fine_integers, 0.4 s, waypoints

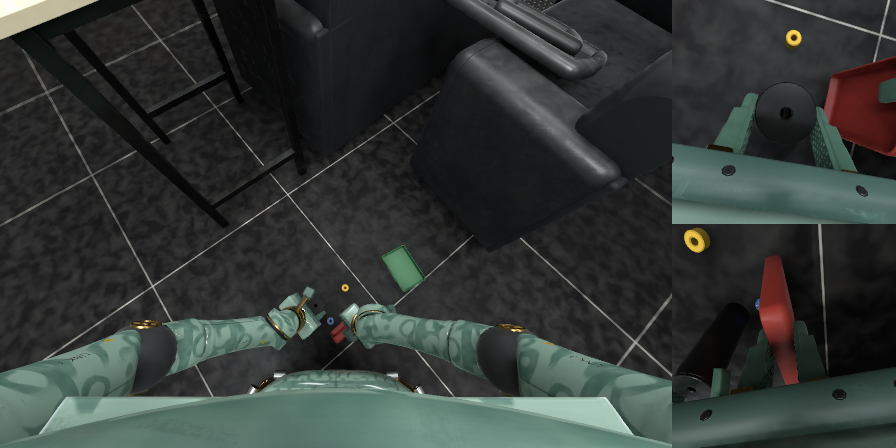R 310 -43 138, -2 21 -98, -76 -64 -12, 19. L 367 63 142, 30 -36 -88, -76 -65 1, 49. Base. Head 0 69. Camera 303 0 1001, 36 0 -93, 0 -100 0
30966,-4324,13769,-26836,12385,1627,1922,36715,6329,14187,25966,-11985,6460,4904,0,0,0,9,11983

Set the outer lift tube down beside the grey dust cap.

31426,-3876,13828,-26824,12387,1639,0,36341,5734,14365,25956,-11998,6433,3910,15,14,-2,9,11977
